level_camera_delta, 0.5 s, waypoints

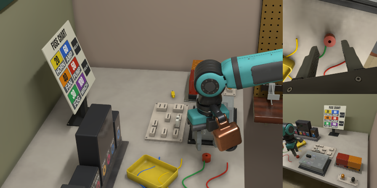R 160 805 1055, 0 100 1, 97 0 25, 43. Base. Camera 864, -2 51 86, 100 4 0

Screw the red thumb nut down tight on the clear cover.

R500517498499497500500 B500500500
